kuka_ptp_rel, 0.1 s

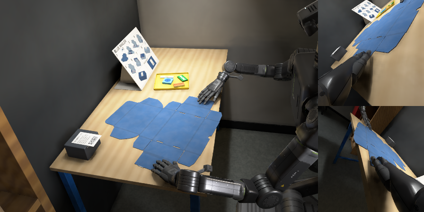R joints 10 52 -2 101 89 -65 -51, 442 -320 765, 12 16 -98, 55 81 20, 32, tips 56 104 74, 27 145 93, 3 157 97, -19 147 95, -40 123 85. L joints 31 12 20 89 46 -92 -56, 541 294 766, 15 -14 -98, -69 69 -20, 32, tips 55 -104 74, 27 -145 95, 3 -156 98, -18 -146 96, -40 -123 85. Torso joints 224. Base. Camera 328 971 1649, 27 -78 -57, -96 -27 -9

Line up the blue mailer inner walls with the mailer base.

R: PTP_REL {A1 -0.88, A2 0.46, A3 0.73, A4 -0.02, A5 1.38, A6 -0.78, A7 -1.99}
R: GRIP(17.1)
L: PTP_REL {A1 -4.57, A2 -0.29, A3 1.36, A4 5.88, A5 0.69, A6 -0.16, A7 2.22}
L: GRIP(16.8)
